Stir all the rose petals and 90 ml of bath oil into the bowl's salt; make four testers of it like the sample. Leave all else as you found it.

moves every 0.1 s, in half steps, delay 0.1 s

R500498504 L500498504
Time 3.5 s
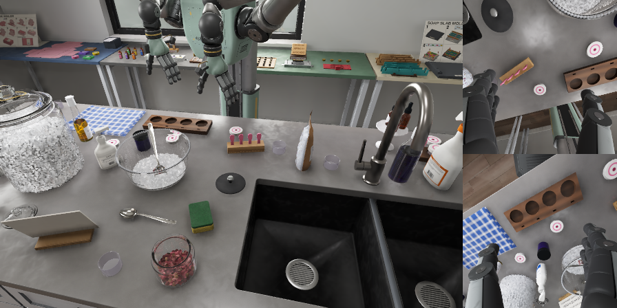C537 R426601524500600501582501443126t500425645i523574647m500574647r477574647e377510580 L481603483500600500418499557126t500576645i523426647m500426647r477426647e554513490

R500494504 L501494503
R501484503e501486498 L501484503e497486498
R501470503e499472497 L501470503e495470497
R500458504e499462497 L500456504e494458499
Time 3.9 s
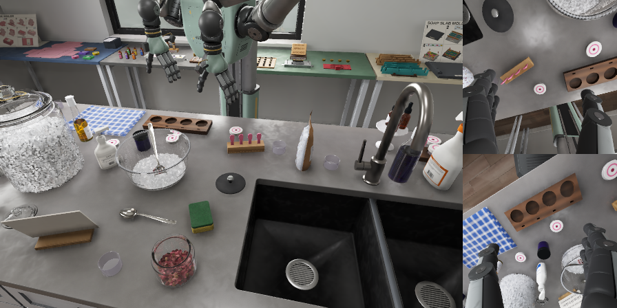C537 R426597524500600501582501443126t500425645i523574647m500574647r477574647e378507580 L481600483500600501418499557126t500576645i523426647m500426647r477426647e554509490

R500450504e502456501 L500448504e496454502
R498448503e502456501 L498448503e496454502
R498456503e501460498 L500456504e496458500
R501458503e501460498 L501456503e497460498
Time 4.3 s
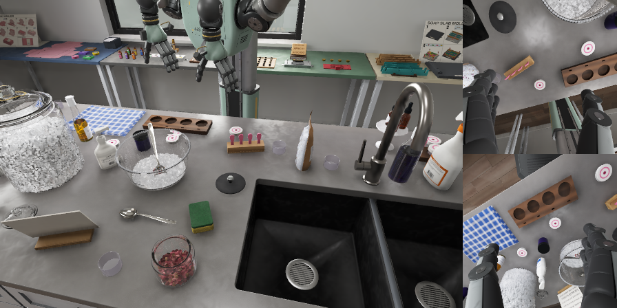C537 R426587525500600501582501443126t500425645i523574647m500574647r477574647e378497580 L481589483500600501418499557126t500576645i523426647m500426647r477426647e555499491

R501458503e501460498 L499458502e497460498
R501460503e499462497 L499460502e495460497
R500458504e499462497 L500458504e495458497
R500456504e499460497 L500456504e497458498
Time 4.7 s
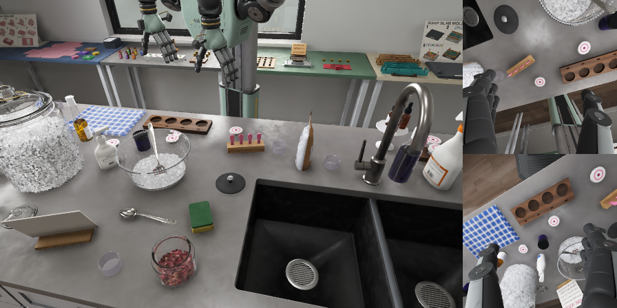C537 R426578524500600501582501443126t500425645i523574647m500574647r477574647e378488580 L481580483500600501418499557126t500576645i523426647m500426647r477426647e555490491

R500458504e501460498 L500456504e497458498
R500464504e499462497 L500462504e495462497
R501474503e499470495 L500474504e492468493
R499488502e499484495 L499488502e494482494
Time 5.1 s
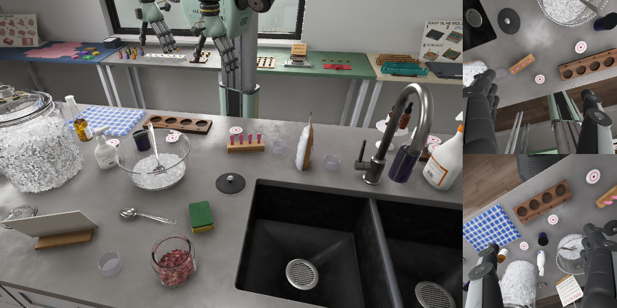C537 R426570525500600501582501443126t500425645i523574647m500574647r477574647e378479580 L481572483500600501418499557126t500576645i523426647m500426647r477426647e554482490

hold
hold
hold
hold
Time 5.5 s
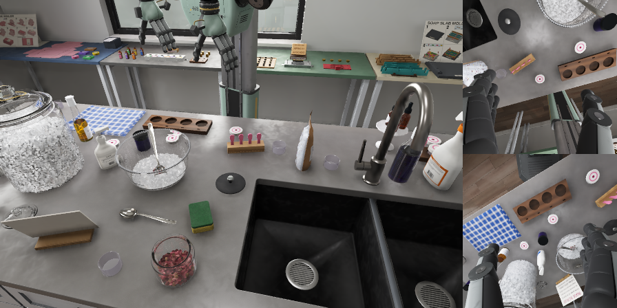C537 R426570524500600501582501443126t500425645i523574647m500574647r477574647e377479580 L481572483500600501418499557126t500576645i523426647m500426647r477426647e554482490

L517496487500486500500
L535496465500472500500e524504507
L549494443500466500500e530496515
L561490427500464500500e531490523
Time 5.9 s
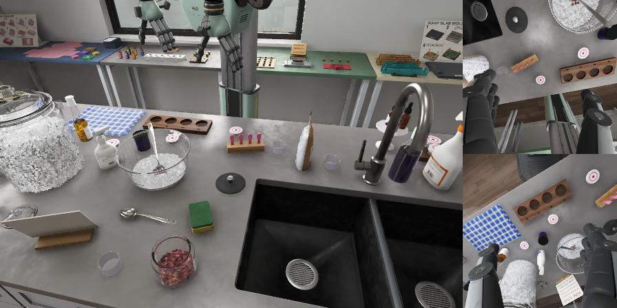C537 R426570525500600501582501443126t500425645i523574647m500574647r477574647e377479580 L488572475499600501409499542126t500576645i523426647m500426647r477426647e559482492

L567484421498466499500e524484526
L567482421498470499500e516484523
L566480423499472497500e508490514
L560482429499472497500e497486512
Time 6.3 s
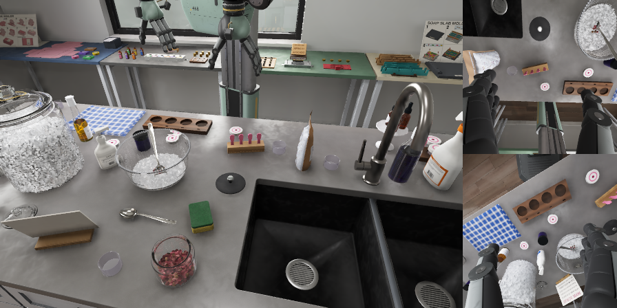C537 R426570524500600501582501443126t500425645i523574647m500574647r477574647e377479580 L503568457499600501402499519126t500576645i523426647m500426647r477426647e565480497

L544486449498480499500e490484508
L528490468498488499500
L512494488
L503498499
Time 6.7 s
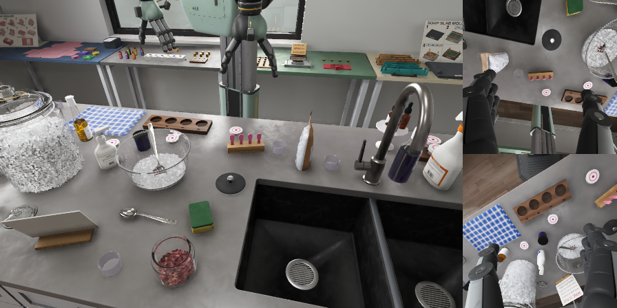C537 R426570524500600501582501443126t500425645i523574647m500574647r477574647e377479580 L510567448499600501400499508126t500576645i523426647m500426647r477426647e565478498

L500498504
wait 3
L500496504
L499496506
L498496508
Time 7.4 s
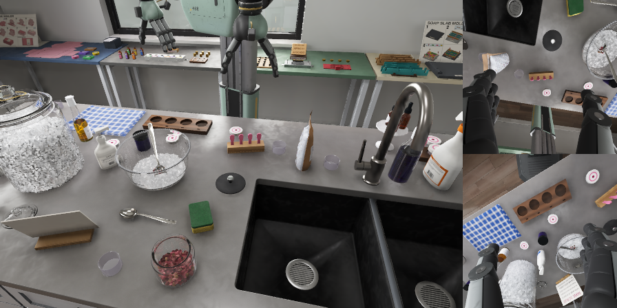C537 R426570524500600501582501443126t500425645i523574647m500574647r477574647e377479580 L510566448499600500400499509126t500576645i523426647m500426647r477426647e565478498

hold
hold
hold
B500501498
B501504490
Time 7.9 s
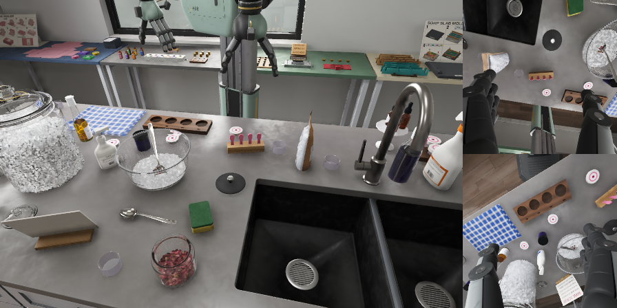C537 R426570524500600501582501443126t500425645i523574647m500574647r477574647e377479580 L509566448499600500400499509126t500576645i523426647m500426647r477426647e565478498

B502508478
B503513465
B505517454
B506521444
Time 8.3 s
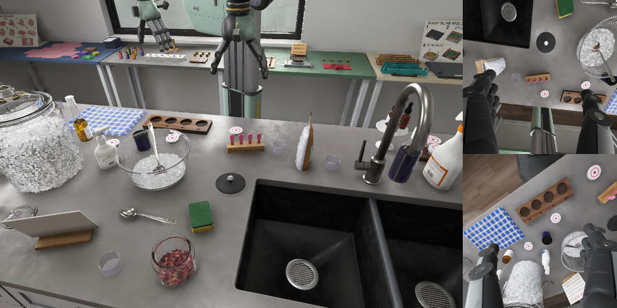C537 R421570527500600501576501435126t500425645i523574647m500574647r477574647e379479587 L497566443499600500402499519126t500576645i523426647m500426647r477426647e557478487

B507523437
B508525430
B508526427
B508527424
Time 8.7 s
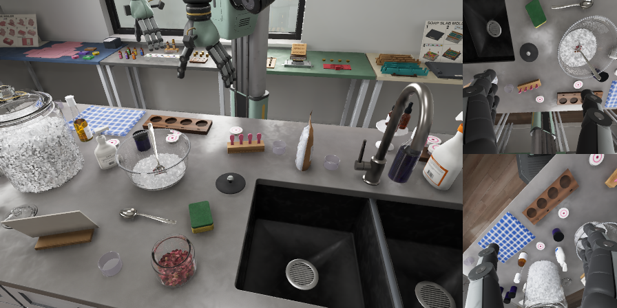C537 R415570532500600501563501422126t500425645i523574647m500574647r477574647e383479597 L474566436500600500407499536126t500576645i523426647m500426647r477426647e544478472

B508527425
B508525430
B507523435
B506521443
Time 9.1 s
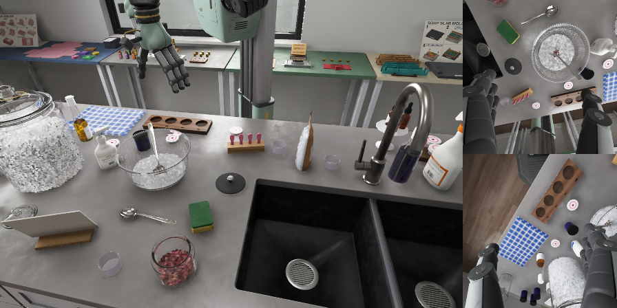C537 R408570541500600501544501410126t500425645i523574647m500574647r477574647e391479612 L444566434500600500417499556126t500576645i523426647m500426647r477426647e519478453

B505517453
B504513463
B502509474
B501505487
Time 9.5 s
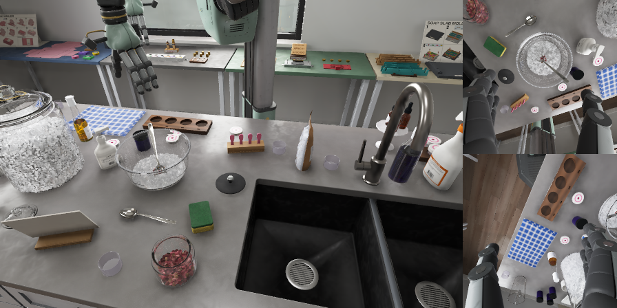C537 R404570547501600501531501405126t500425645i523574647m500574647r477574647e399479621 L425566436500600501426500567126t500576645i523426647m500426647r477426647e499477443

hold
hold
hold
hold
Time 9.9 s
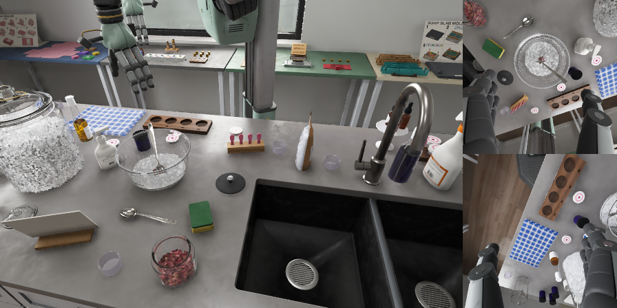C537 R404570548500600501530501405126t500425645i523574647m500574647r477574647e399479621 L425566437500600500426499567126t500576645i523426647m500426647r477426647e499478443

L498506487500500504500
L495514469501498510500
L495526441502496517500
L494538415499496525500
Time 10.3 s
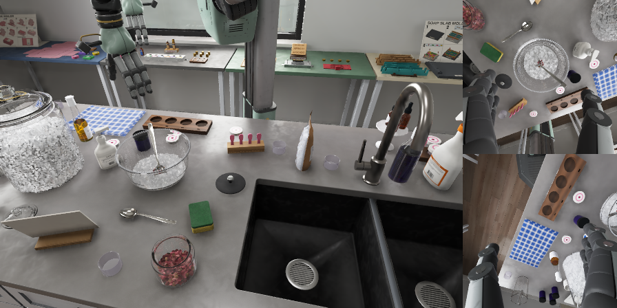C537 R404570548501600501530501405126t500425645i523574647m500574647r477574647e399479621 L423570429493600501425494566126t500576645i523426647m500426647r477426647e502482439

L497546401497496529500
L502550397495494529500
L508550398493492528500
L516552401491492527500
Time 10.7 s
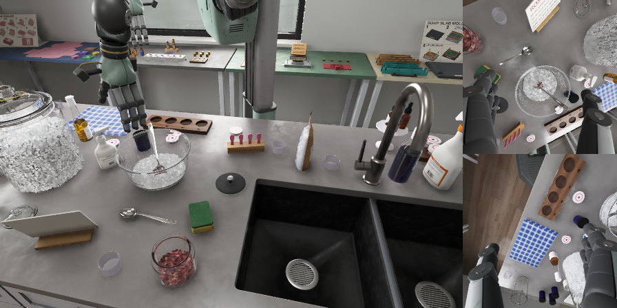C537 R404570547500600501530501405126t500425645i523574647m500574647r477574647e399479621 L423580406472596498425480563126t500576645i523426647m500426647r477426647e514497431

L523552405489492526500e558594476
L526550411487494522500
L529550422486494520500e540550495
L533548431487492518500e530514504
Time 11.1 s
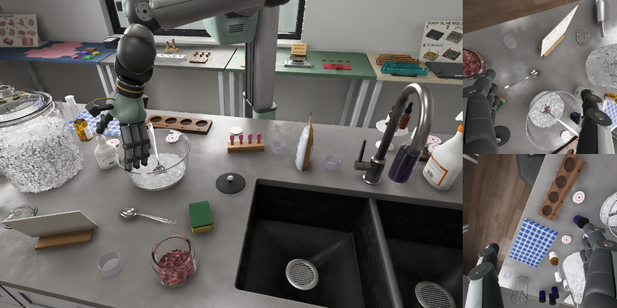C537 R404570548500600501530501405126t500425645i523574647m500574647r477574647e399479621 L427590387457590490426472562126t500576645i523426647m500426647r477426647e523512428

L539548433485492517500
L548552431483494518500
L559560428481492517500
L569566429479492516500
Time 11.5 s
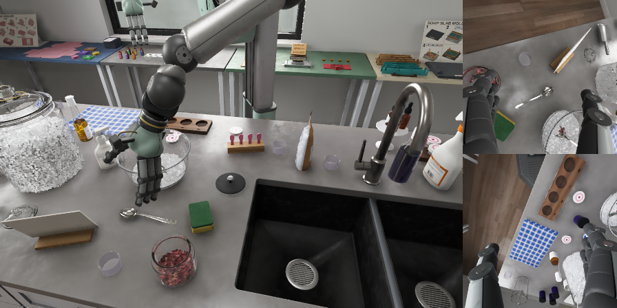C537 R404570548501600501530501405126t500425645i523574647m500574647r477574647e399479621 L438604368446581476427470561126t500576645i523426647m500426647r477426647e530513430

L575570435477494516500
L582570443473494514500
L586572455472496512500
L590574469471498511500
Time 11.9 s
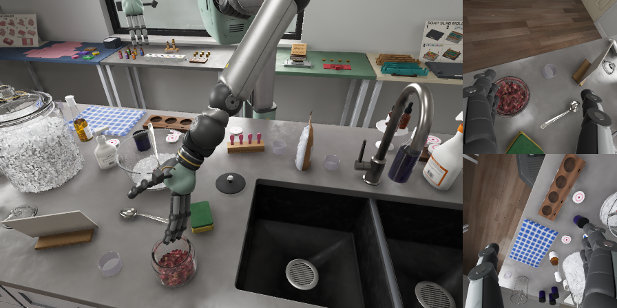C537 R404570548500600501530501405126t500425645i523574647m500574647r477574647e399479621 L455620354440569460428474564126t500576645i523426647m500426647r477426647e532518429

L593574483466500510500
L597574504461506512500
L591564527458514512500
L574546552458520512500
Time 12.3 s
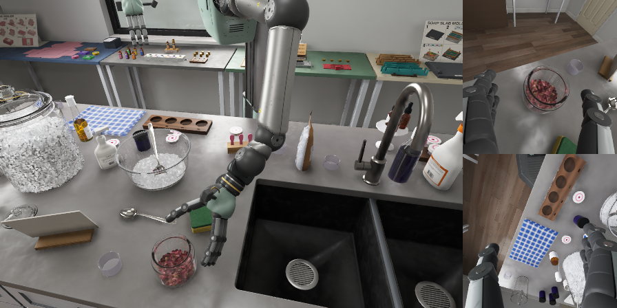C537 R404570548501600501530501405126t500425645i523574647m500574647r477574647e399479621 L475636354432551447433488573126t500576645i523426647m500426647r477426647e531534428

L550524564462522513500
L528510558473520510500
L512500539484514507500
L502496520493506505500
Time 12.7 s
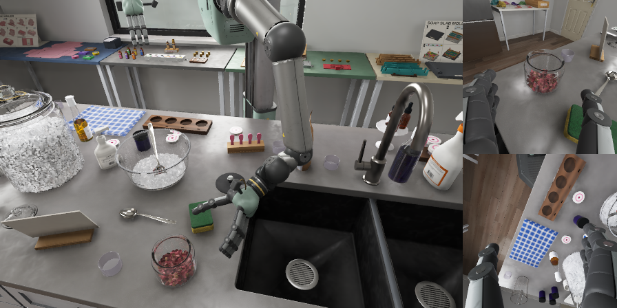C537 R404570548500600501530501405126t500425645i523574647m500574647r477574647e399479621 L482639365422536448445500583126t500576645i523426647m500426647r477426647e531546429

hold
hold
hold
L492504498
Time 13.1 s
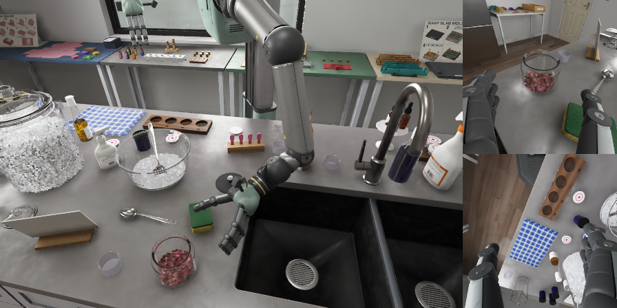C537 R404570548501600501530501405126t500425645i523574647m500574647r477574647e399479621 L482639366421534448445500584126t500576645i523426647m500426647r477426647e531547429

L482512492
L467526481
L452536472500502500500
L445542468
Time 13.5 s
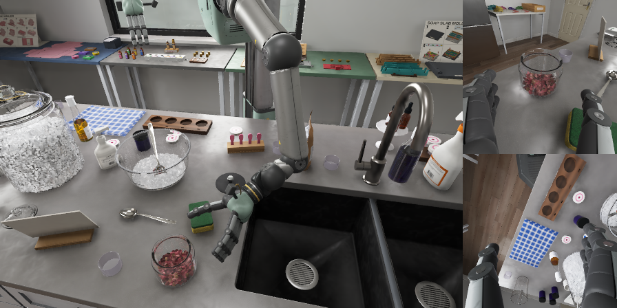C537 R404570548500600501530501405126t500425645i523574647m500574647r477574647e399479621 L475645361421534449446500584126t500576645i523426647m500426647r477426647e529555431

L446540466
L452532472
L459524476
L464520479
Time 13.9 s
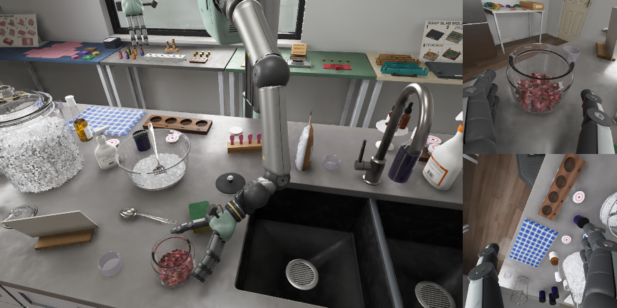C537 R404570548500600501530501405126t500425645i523574647m500574647r477574647e399479621 L464653354421534449446500584126t500576645i523426647m500426647r477426647e523568434

L466516483
L473510487
L486506492
L496504500
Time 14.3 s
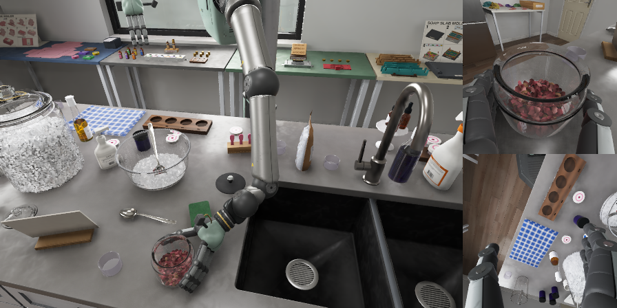C537 R404570548500600501530501405126t500425645i523574647m500574647r477574647e399479621 L458656350421534449446501584126t500576645i523426647m500426647r477425646e518576437

L498502503502500501500
hold
hold
Lt500498500i500502500m500502500r500503501
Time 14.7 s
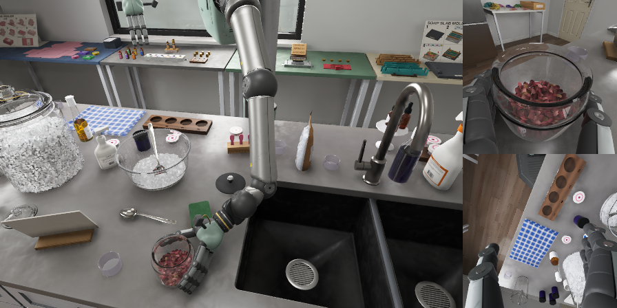C537 R404570548500600501530501405126t500425645i523574647m500574647r477574647e399479621 L458656350422534448445501584126t500576645i523426647m500426647r477425646e518576437

L500502504t500495500i500505500m500505500r500506500
Lt500495500i500505500m500505500
Lt500496500i500504500m500504500r500506501
Lt500496500i500504500m500504500r500508502
Li500504500m500504500r500509502
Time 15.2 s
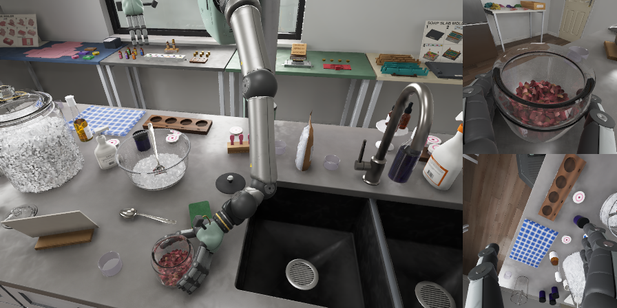C537 R404570548500600501530501405126t500425645i523574647m500574647r477574647e399479621 L458656349422534448445502584117t500569645i523434647m500434647r477427645e518576437

Lt500497500i500504500m500504500
Lt500497500i500504500m500504500
Li500504500m500504500r500509502
Lt500498500i500504500m500504500
Lt500498500i500504500m500504500
Lt500497500i500504500m500504500r500509502
Li500504500m500504500
Lt500502500i500504500m500499500
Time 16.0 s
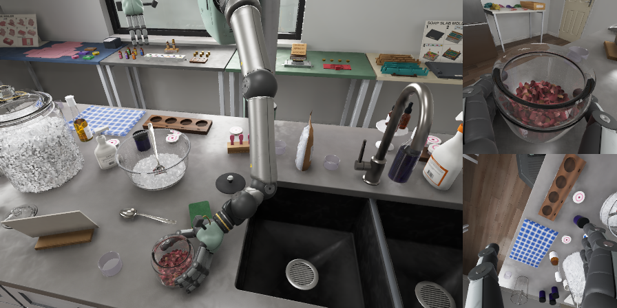C537 R404570548500600501530501405126t500425645i523574647m500574647r477574647e399479621 L458656349421534448446502584109t500567645i523442647m500440647r477432645e518577437

Li500499500
Li500499500r500508501
hold
Lr500509502
Lr500509502
Lr500509502
hold
hold
Lr500509502
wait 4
Lr500505502
Lt500486502i500506501m500506501r500510503
Lt500472502i500513501m500513501r500517503
Lt500462499i500519501m500519501r500524503
Lt500466499i500520500m500520501
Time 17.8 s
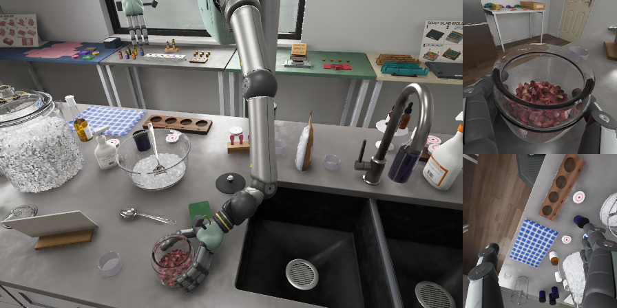C537 R404570548500600501530501405126t500425645i523574647m500574647r477574647e399479621 L458655349422534448445502584102t500560646i523442647m500441647r477437646e518577437

Lt500467499i500524500m500523501
Lt500469499m500524501
hold
hold
L498496511
